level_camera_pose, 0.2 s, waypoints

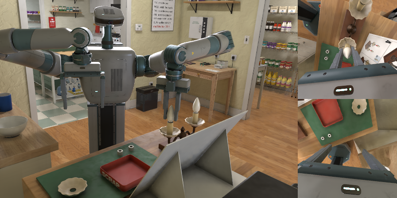R -240 341 943, 0 100 0, -97 0 -23, 128. L 107 397 989, 0 100 0, 93 0 -36, 34. Base. Camera 1473, 1 31 95, 100 -4 0
R440585486500600500403500477128 L527599497500600500593500464034 B500500500

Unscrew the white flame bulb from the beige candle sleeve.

L527599497500600500598500519031
